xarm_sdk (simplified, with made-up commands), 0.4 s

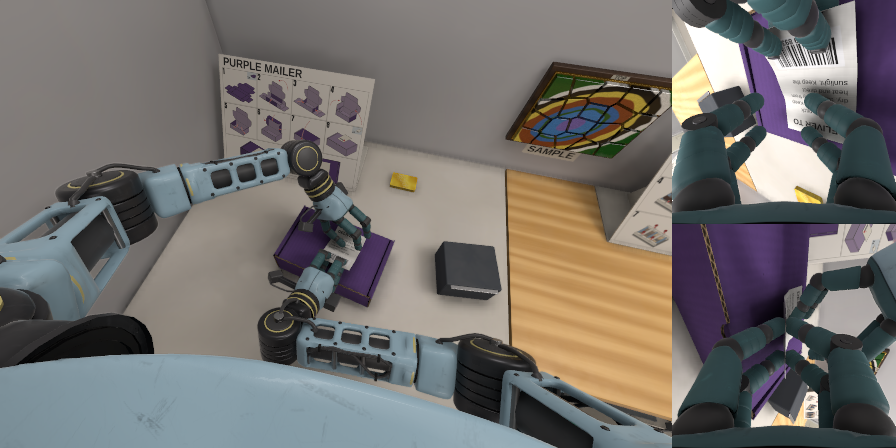R 370 82 921, 85 -18 -49, 48 -10 87, 0, tips 18 -4 130, 19 8 130, -19 7 131, -19 -5 131. L 437 52 927, -23 -56 -80, 29 74 -61, 35, tips 19 26 131, 19 -26 131, -19 -26 131, -19 26 131. Base. Head 13 59. Camera 119 17 1515, 50 12 -86, 23 -97 0
right.set_servo_cartesian([370.1, 81.9, 921.2, 119.6, 0.0, 78.0])
right.set_gripper_position(0)
right.move_thumb(18.4, -4.4, 130.2)
right.move_index(18.6, 7.5, 130.2)
right.move_middle(-18.6, 6.9, 130.9)
right.move_ring(-18.6, -5.0, 130.6)
left.set_servo_cartesian([437.3, 51.8, 926.6, -142.7, -0.3, 158.0])
left.set_gripper_position(270)
left.move_thumb(18.8, 26.0, 131.3)
left.move_index(18.6, -25.7, 130.8)
left.move_middle(-18.6, -25.9, 131.3)
left.move_ring(-18.6, 25.7, 130.9)
base.move(0.0, 0.0, 0.0)
head.move(13.5, 58.8)

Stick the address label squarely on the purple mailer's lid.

right.set_servo_cartesian([376.4, 80.9, 928.9, 120.2, 0.0, 78.0])
right.set_gripper_position(68)
right.move_thumb(18.4, -13.9, 130.4)
right.move_index(18.6, 16.1, 130.9)
right.move_middle(-18.6, 15.3, 130.7)
right.move_ring(-18.6, -14.1, 130.7)
left.set_servo_cartesian([436.6, 51.2, 917.7, -143.0, 0.0, 158.1])
left.set_gripper_position(278)
left.move_thumb(18.8, 26.4, 131.4)
left.move_index(18.6, -26.5, 131.1)
left.move_middle(-18.6, -26.4, 131.5)
left.move_ring(-18.6, 26.3, 131.5)
base.move(0.0, -0.1, 0.0)
